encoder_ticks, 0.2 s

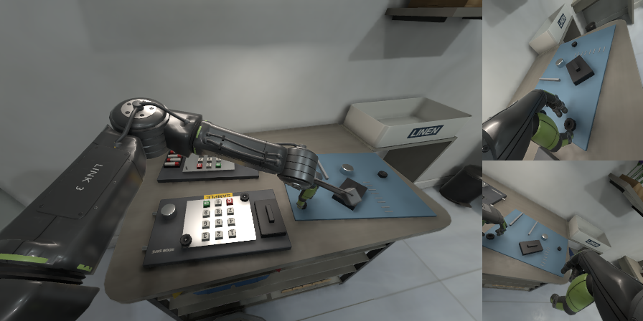R joints 133 90 -92 122 93 -94 32, 351 -384 234, -1 0 -100, 100 0 -1, 28, tips 15 17 124, 15 77 125, 6 43 74, -10 40 66, -21 39 60. L joints 100 7 -102 101 61 -63 75, 450 -112 44, 0 0 -100, -87 49 0, 34, tips 15 -22 124, 24 -71 125, 7 -72 125, -10 -40 66, -21 -39 60. Torso joints 290. Base. Head 10 41. Camera 104 12 468, 75 14 -65, 18 -98 0
3563,3075,1004,3441,3102,977,2416,28,15,17,124,15,77,125,6,43,74,-10,40,66,-21,39,60,3189,2132,883,3196,2747,1326,2904,34,15,-22,124,24,-71,125,7,-72,125,-10,-40,66,-21,-39,60,290,0,0,2048,2165,2511

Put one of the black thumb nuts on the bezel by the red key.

3563,3075,1004,3441,3102,977,2416,28,15,17,125,15,77,125,6,43,74,-10,40,66,-21,39,60,3179,2130,877,3196,2733,1330,2910,34,15,-22,124,24,-71,125,6,-71,125,-10,-41,66,-21,-38,60,290,0,0,2048,2165,2511
